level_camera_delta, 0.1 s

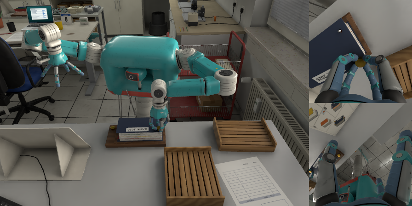R -451 520 975, 2 100 1, 0 -1 100, 126, tips 0 -72 124, 96 0 109, 0 72 124, -96 0 109. L 5 737 847, 0 100 -1, 97 0 26, 21, tips 0 16 123, 17 0 124, 0 -17 124, -17 0 124. Base. Camera 1583, -1 57 82, 100 2 0

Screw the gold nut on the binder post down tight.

R500500500t500501500i500500500m500500500r501500500 L500497500500481500503t500502499i502500499m500498499r498500499 B500500500
